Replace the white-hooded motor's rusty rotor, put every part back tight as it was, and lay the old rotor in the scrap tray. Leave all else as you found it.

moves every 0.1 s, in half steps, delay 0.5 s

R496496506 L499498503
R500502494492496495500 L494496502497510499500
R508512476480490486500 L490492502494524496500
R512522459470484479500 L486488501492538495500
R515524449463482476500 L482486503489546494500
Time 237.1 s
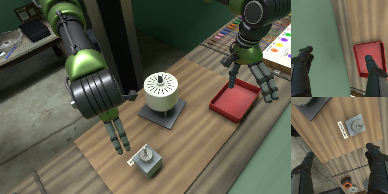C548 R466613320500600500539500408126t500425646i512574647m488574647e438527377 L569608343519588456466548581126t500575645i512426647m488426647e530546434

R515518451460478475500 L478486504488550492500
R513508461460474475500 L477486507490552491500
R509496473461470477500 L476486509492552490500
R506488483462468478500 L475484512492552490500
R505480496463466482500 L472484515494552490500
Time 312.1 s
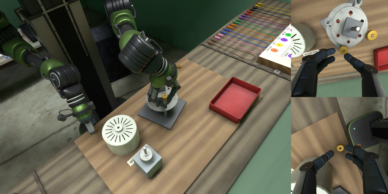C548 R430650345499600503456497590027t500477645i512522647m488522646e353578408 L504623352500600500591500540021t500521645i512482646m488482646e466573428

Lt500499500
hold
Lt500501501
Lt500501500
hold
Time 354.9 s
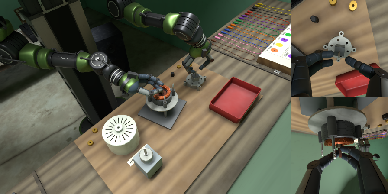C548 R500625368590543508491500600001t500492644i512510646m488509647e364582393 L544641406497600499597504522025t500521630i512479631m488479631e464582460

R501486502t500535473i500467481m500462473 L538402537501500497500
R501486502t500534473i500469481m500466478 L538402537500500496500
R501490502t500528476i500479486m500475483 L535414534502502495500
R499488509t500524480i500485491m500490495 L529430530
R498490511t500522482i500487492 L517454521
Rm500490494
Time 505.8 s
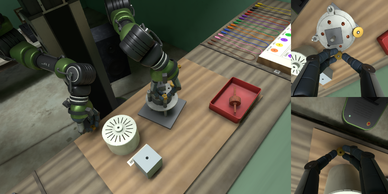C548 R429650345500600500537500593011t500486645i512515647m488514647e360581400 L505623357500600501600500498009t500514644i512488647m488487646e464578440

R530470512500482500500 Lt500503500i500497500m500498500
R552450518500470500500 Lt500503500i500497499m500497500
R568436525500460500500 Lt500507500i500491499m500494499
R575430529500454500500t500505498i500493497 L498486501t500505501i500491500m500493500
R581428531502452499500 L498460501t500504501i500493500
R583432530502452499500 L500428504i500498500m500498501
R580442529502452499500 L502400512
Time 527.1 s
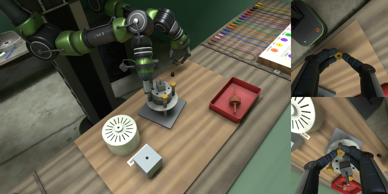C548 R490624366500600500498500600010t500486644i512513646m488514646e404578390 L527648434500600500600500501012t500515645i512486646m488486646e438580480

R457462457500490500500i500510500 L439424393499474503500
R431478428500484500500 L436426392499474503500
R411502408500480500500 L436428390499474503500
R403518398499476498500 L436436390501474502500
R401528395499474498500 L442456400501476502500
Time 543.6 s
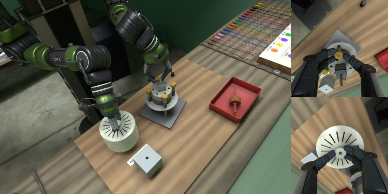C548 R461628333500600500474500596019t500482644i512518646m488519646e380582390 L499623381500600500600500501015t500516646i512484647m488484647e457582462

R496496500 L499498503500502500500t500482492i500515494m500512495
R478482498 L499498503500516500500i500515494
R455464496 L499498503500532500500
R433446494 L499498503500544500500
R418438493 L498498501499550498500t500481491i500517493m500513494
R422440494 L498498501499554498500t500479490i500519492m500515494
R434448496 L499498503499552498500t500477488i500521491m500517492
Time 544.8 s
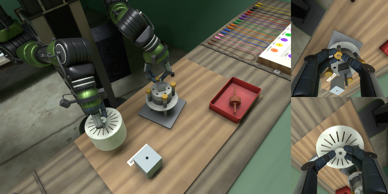C548 R449619332500600500473500596019t500482644i512518646m488519646e373582393 L500624381500600500597500474009t500513644i512485646m488489646e456582466

hold
hold
hold
hold
R501498504
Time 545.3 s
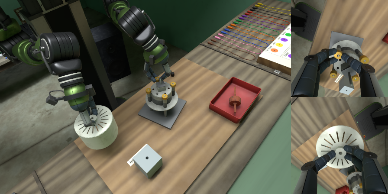C548 R444615331500600500473500596019t500482644i512518646m488519646e371582395 L499624381500600500591500459009t500513644i512485646m488489645e455582468

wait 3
Lt500482492i500517493m500512495
R501494504 Lt500494497i500506498m500504498
R517474515 Lt500501500i500499500m500499500
R539452528 Lt500502500i500498500m500498500
R558428540 Lt500503500i500497500m500497500
R573412549 L501494502t500503500i500496500m500496500
R581404554502502499500t500521492i500480491 L501474502t500503500
R584400557 L503454507i500498500m500497500
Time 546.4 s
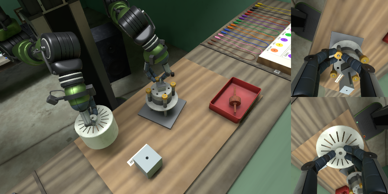C548 R444615331500600500474500596019t500482644i512518646m488519646e371582395 L499624381500600500591500459009t500513644i512485646m488489646e455582468

R584400557 L515454533499498503500
R584400557503500501500 L529470564502494506500t500501500m500497500
R587404558 L540508585503490507500t500502500
R591410563503500501500 L545540594503490507500t500502501
R597428567 L545566594503490507500m500499501
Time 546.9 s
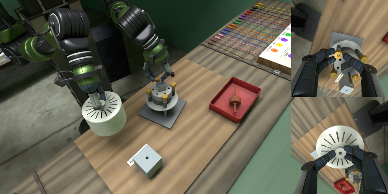C548 R455602338500600500474500596019t500482644i512518646m488518646e380582390 L500623381500600500591500458019t500518645i512480647m488484646e456582468

R605448571502502499500 L544578592503490507500
R610470573 L542584591503490507500t500501500
R612486572502502499500 L542584591503490507500
R601508568 L542586591503490507500
R587530558 L540582587502490506500
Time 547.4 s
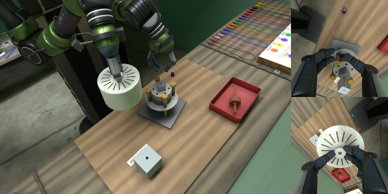C548 R472584349499600501474499597019t500481645i512518645m488518646e401579385 L505620391496600501592504462023t500520645i512480647m488481646e453582473

R560554543502500499500 L534572577504492505500
R535570525 L528558562503494503500
R515576511 L515536539
R504570505 L506518521
R499550503 L501506508500498500500
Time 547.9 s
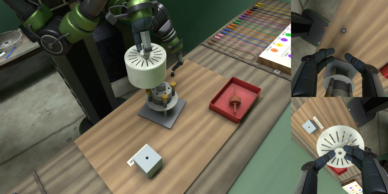C548 R494578363499600502475498597019t500481645i512518645m488518646e420571387 L514636409490600503594510468025t500522645i512480647m488480647e446581479

hold
hold
hold
hold
hold
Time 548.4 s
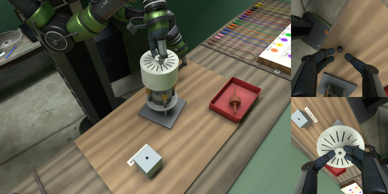C548 R502590369499600502475497597019t500481645i512518645m488518646e420571389 L519647421487599504595513472025t500522645i512480647m488480647e443581479

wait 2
R495498498
hold
R495498498
hold
Rt500523490i500482493
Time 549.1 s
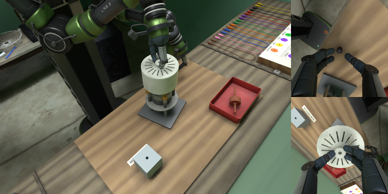C548 R502594369499600502475497597019t500481645i512518645m488518646e419572389 L520647421487599503595513473025t500522645i512480647m488480647e443581478

hold
hold
R498506501 L496504500
R498516501497500499500 L496510500
R498526501 L496526500
R496528500497500499500 L496540500
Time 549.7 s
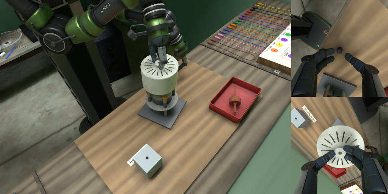C548 R502594368499600502475497597019t500481645i512518645m488518646e419572389 L520647421487599503595513473025t500522645i512480647m488480647e443581478

R496526500 L496544500
R497522499 L497536499
R498522501 L498524501
R498520501 L498512501
R496520501
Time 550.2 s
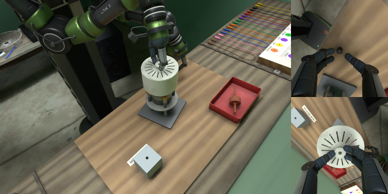C548 R502596368499600502475498597019t500481645i512518645m488518646e418572389 L519648421487599503595513473025t500522645i512480647m488480647e443581478

R496518501499500498500
hold
hold
hold
hold
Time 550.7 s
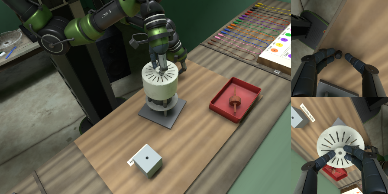C548 R502601368499600501475499597019t500481645i512518645m488518646e416573390 L519655421487599503595513473025t500522645i512480647m488480647e444581478

Lt500496500i500504500m500505500
Lt500495500i500505500m500506500
Li500505500
Lt500495500i500505500m500506500
Lt500495500i500505500m500506500
Lt500495500i500505500m500506500
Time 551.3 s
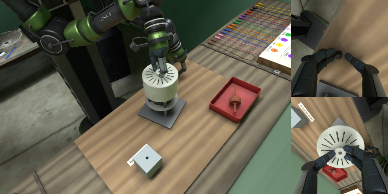C548 R502604368500600501475499597019t500481645i512518645m488518646e415574390 L519655421487599503595513473025t500522645i512480647m488480647e444581478

Lt500499500i500505500m500503500
Lt500497499i500502499m500503499
Lt500493497i500505498m500506497
Lt500488495i500507497m500509496
L498498501i500507497
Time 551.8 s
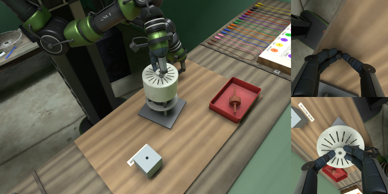C548 R502604368500600501475499597019t500481645i512518645m488518646e415574390 L519655421487599503595513473011t500515646i512486647m488488647e444581478

L498490501i500509497
L498482501i500509496m500509496
L498468501
L497460499
L497466499
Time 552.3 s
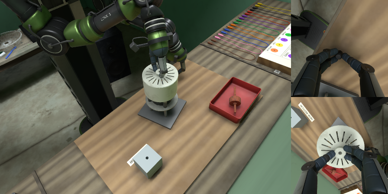C548 R502604368500600501475499597019t500481645i512518645m488518646e415574390 L519655421487599503595513473007t500514645i512488647m488490647e444581478

L496478500
L496490501
hold
hold
hold
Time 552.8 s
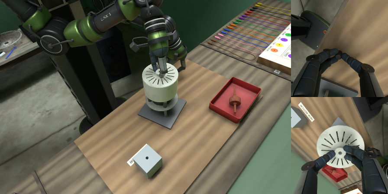C548 R502604368500600501475499597019t500481645i512518645m488518646e415574390 L519652421487599503595513473006t500513645i512488646m488490647e443581478

R498514501 L504468511500496496500
R498528501 L511436522499492492500
R497540499 L516404535498486490500
R496542500 L520384541498484488500
R496540500 L523374547499482486500
R496538501 L523372547499482486500
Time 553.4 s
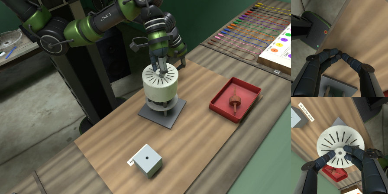C548 R502604368500600501475499597019t500481645i512518645m488518646e415574390 L519649421487599503595513473006t500513645i512488646m488490647e443581478

R498532501 L519386542499484487500
R498526501 L516404535498486490500
L509438524
L505466513
hold
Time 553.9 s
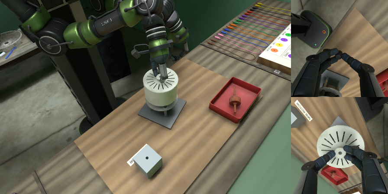C548 R502611368500600501475499597019t500481645i512518645m488518646e413574390 L523632427494600501598506481006t500513645i512488646m488490647e439580480

hold
hold
hold
Rt500512496i500491497m500490496
Rt500500499i500499500m500499500 L497498499500498500500
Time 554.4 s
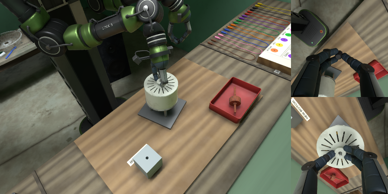C548 R502616368500600501475499597019t500481645i512518645m488518646e413575390 L526615433500600500599500489006t500513645i512488646m488490647e437580480

Rt500498500i500501500m500501500
Rt500497500i500502500m500502500 L496498495500500500500
Rt500497500i500503500m500503500 L485494472
R496494500t500492500i500508500m500508500 L475490441501502502500
R492470497t500492500i500509500m500508500 L463486409501502504500
R484444491i500506500 L457484388500502506500
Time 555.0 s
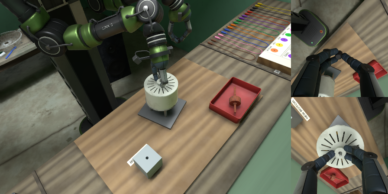C548 R502616368500600501475499597022t500480645i512519646m488519646e413575390 L526615433500600500599500490006t500513645i512488646m488490647e437580479

R458438475 L452482377500500506500
R426448458 L448480372500500506500
R398472443i500501500 L447480370500500506500
R385490435 L445478369500502506500
R379500431498502501500 L445480369501502508500
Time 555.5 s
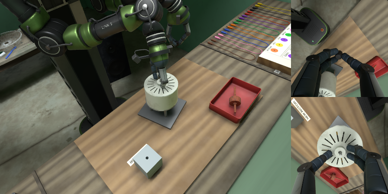C548 R502614368500600501475499597038t500472645i512527646m488527646e412575390 L523614424499600501599501489006t500513645i512488646m488490647e441581480

R379506431 L447480370501502508500
R379506431 L449480370499502509500
R379508431 L451482373
R379508431 L455488389498500507500
R379508431 L463494409
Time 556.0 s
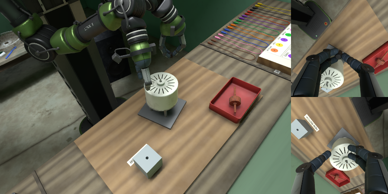C548 R486606359500600501475499597042t500470645i512529646m488528646e403578388 L514610399495600501599505489006t500513645i512488646m488490647e454582470

R377508432 L476498443
R380506435 L487500471
R395506444
R416504455 L497498499
R445502470
